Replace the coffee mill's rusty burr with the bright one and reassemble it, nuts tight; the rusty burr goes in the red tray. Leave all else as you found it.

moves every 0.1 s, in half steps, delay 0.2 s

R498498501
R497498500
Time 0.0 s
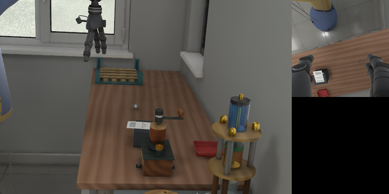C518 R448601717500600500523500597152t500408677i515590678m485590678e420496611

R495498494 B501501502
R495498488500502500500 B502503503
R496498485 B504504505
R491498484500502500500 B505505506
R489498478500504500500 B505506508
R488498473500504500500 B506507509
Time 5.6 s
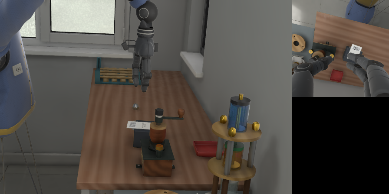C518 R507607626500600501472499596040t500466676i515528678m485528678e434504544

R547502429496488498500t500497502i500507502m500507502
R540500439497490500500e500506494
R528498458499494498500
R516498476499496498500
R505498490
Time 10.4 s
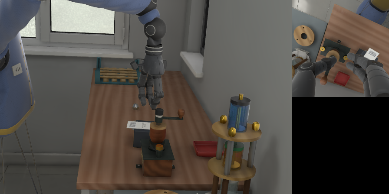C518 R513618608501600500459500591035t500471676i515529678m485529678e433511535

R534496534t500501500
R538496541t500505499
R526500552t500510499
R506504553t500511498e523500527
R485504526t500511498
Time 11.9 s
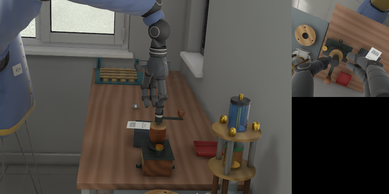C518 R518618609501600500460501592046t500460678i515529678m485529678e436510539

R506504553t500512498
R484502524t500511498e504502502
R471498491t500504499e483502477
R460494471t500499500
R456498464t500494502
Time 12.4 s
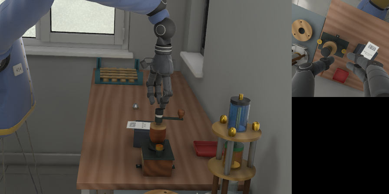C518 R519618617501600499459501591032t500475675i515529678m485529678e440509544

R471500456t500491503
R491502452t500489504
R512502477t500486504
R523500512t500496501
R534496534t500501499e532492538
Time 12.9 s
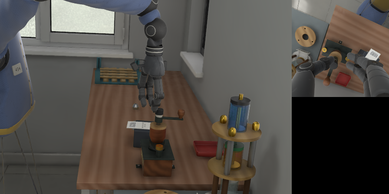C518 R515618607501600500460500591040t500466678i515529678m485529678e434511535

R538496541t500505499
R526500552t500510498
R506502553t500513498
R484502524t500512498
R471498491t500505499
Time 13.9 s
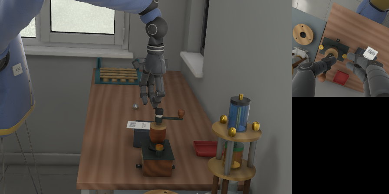C518 R513617611501600500459501591029t500478674i515529678m485529678e434510537

R524498513t500496501
R534494534t500502500
R538496541e536492543
R526502552t500510498
R506504553t500510498
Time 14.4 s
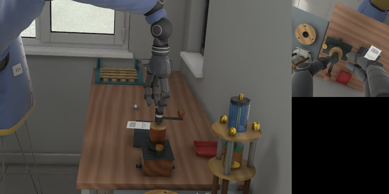C518 R520617611501600499460501592045t500462678i515529678m485529678e438509542

R484504524t500511498
R471498491t500505499
R460494471t500499500
R456496464
R472500455t500492503e470508462
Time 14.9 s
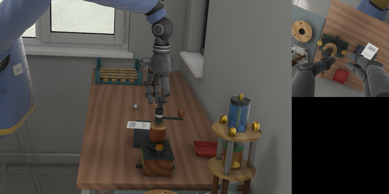C518 R517617615501600500459501591030t500476674i515529678m485529678e438509541

R491502452t500489503
R510502478t500487504
R523500512t500496501
R536496533t500501500
R541494542t500504499
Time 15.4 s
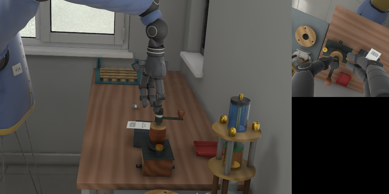C518 R516618608500600500460500592042t500465677i515529678m485529678e435511537

R527500553t500509499
R506504553t500510498e523500527
R484504524t500511498
R471498491t500504499
R460494471t500499500
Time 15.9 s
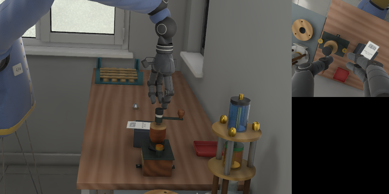C518 R521618618500600499460501591035t500471676i515529678m485529678e441509545

R456496464t500494502
R470500455t500491503
R490502451t500489503e478510471
R501502467t500487504
Rt500497501
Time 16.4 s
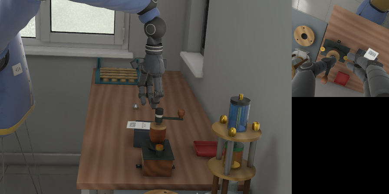C518 R513617607501600500459500591036t500470677i515529678m485529678e433511535

Rt500502500
Rt500503499
hold
hold
R500498500
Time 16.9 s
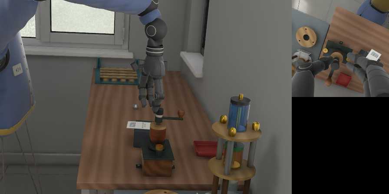C518 R513617606501600500460500591038t500468677i515529678m485529678e432511535

hold
R498498501
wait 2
R512498498
R525498495
R519498497
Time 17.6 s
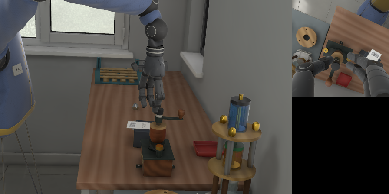C518 R514618606501600500459500591038t500469677i515529678m485529678e433511535

hold
hold
hold
hold
hold
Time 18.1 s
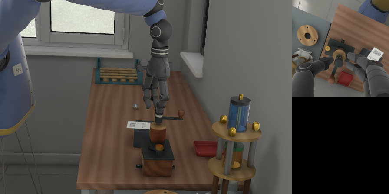C518 R517618605501600500460500591038t500469677i515529678m485529678e434511536

R498496504
R498496504
hold
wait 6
R482498507
R472500510
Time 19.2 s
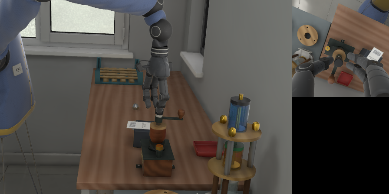C518 R517618605501600500460500591038t500469677i515529678m485529678e434511536

R489498518
R514498525
R536498533e534494537
R542498540t500502500
R530504554t500507499
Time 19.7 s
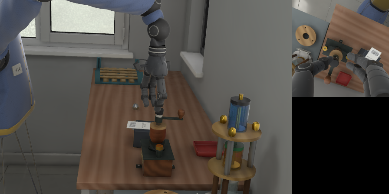C518 R518617609501600499460501592043t500463677i515529678m485529678e436510539

R507508552t500507499
R485504523t500510499
R470498489t500504500
R459496470t500499500
R455498462t500494501e466506460
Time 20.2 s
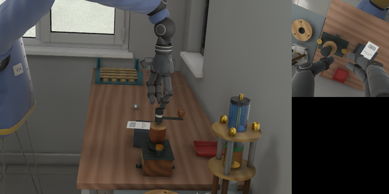C518 R519618617501600499459501591031t500475676i515529678m485529678e440510543

R471500454t500490502e469506463
R491504452t500487503
R512504477t500485504
R524500513t500496501
R534494534t500502500
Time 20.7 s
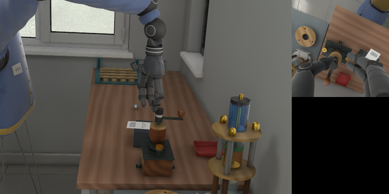C518 R514618607501600500460500591039t500467677i515529678m485529678e433511535

R539494543t500506499
R526500552t500512498
R504502554t500514498e523498527
R484502524t500512498
R473498489t500503499
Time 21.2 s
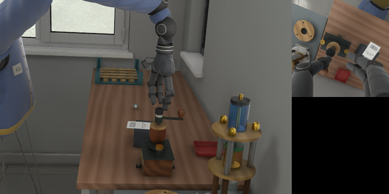C518 R522618618501600499459501591038t500469677i515529678m485529678e442509546

R461496470t500498500
R456496464t500494502
R470500455t500490503
R491502452t500488504e480510473
R514502480t500487504
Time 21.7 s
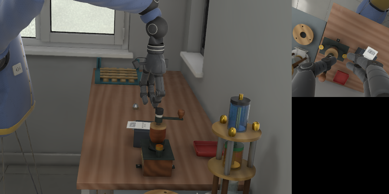C518 R513617610501600500459501591029t500477674i515529678m485529678e434511536

R524498513t500497501
R534496534t500502499
R538496541t500506498
R523500552t500511498
R503502553t500513498e523498527
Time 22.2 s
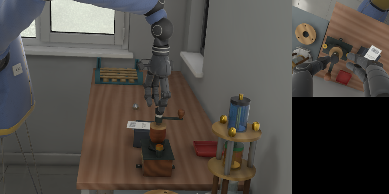C518 R521617611501600499460501592047t500460678i515529678m485529678e439510542

R485502526t500512498
R471498491t500504499
R460496471t500498500
R456496464t500494502
R472500455t500490503
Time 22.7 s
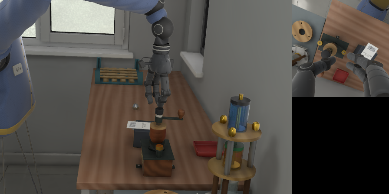C518 R517617615501600500459501591029t500477674i515529678m485529678e438509541

R493502451t500488504
R517502465t500487504e495506491
R527498485t500498501
R517496499t500502499
hold
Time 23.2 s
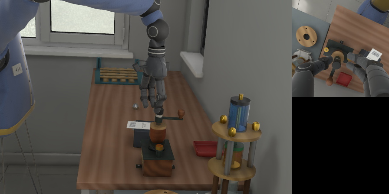C518 R517618605500600500460500591041t500466678i515529678m485529678e434511536

R497496503t500502499
hold
hold
hold
hold
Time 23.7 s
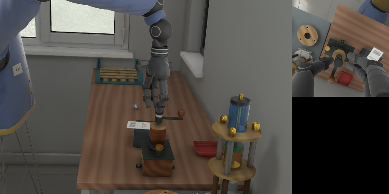C518 R517618605501600500460500591038t500469677i515529678m485529678e434511536

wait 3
R504500502
R511502501
R514504501
R513504502
R507500502
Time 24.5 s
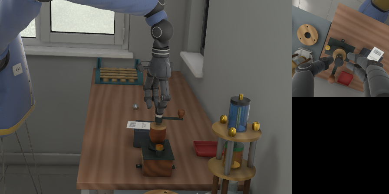C518 R519618605501600500459500591038t500469677i515529678m485529678e436511537

hold
hold
hold
Rt500504500i500496500m500496500
R498498501t500512500i500489500m500489500
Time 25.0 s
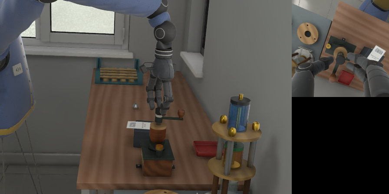C518 R521619605501600500460500591038t500469677i515529678m485529678e436512538

Rt500504499i500497499m500497499
Rt500502500i500497500m500497500
Rt500502500i500499500m500499500
Rt500508498i500493499m500493499
Rt500514496i500490497m500490497
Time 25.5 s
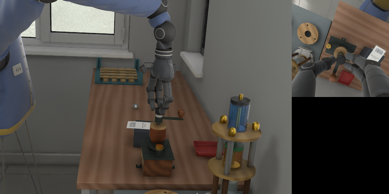C518 R521619605501600500460500591026t500475676i515523678m485523678e436512538

Rt500515494i500489496m500489496
hold
Ri500490497m500490497
hold
hold
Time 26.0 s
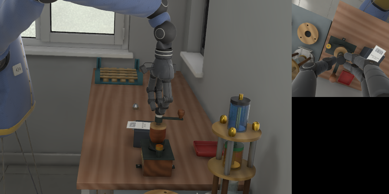C518 R521619605501600500460500591019t500479676i515520677m485520677e436512538

R497488503
R497478503
R494468502
R489464499
R474482491e481496487
